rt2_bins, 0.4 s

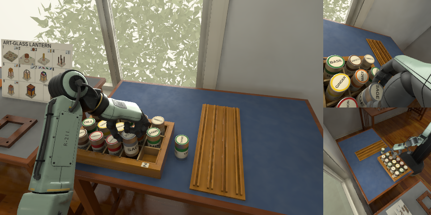R 605 99 135, 0 0 -100, 76 -66 0, 42, tips 19 25 148, 31 85 150, 9 87 150, -14 51 67. Base. Camera 217 -219 622, 71 35 -61, 43 -90 -3

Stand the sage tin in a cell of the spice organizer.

0 128 128 101 128 128 128 194 127 125 129 129 129 128 127 129 128 128 128 128 128 128 128
